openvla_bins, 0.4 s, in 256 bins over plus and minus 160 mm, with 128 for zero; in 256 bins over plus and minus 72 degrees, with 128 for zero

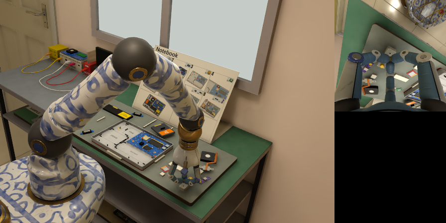R 55 234 1132, -7 86 50, -79 -35 50, 6, tips 0 -10 132, 9 5 132, -10 6 132. Base. Camera 812, 7 -86 -50

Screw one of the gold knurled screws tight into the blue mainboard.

117 106 141 130 106 115 0 128 128 128 128 128 128 128 128 128 128 128 128
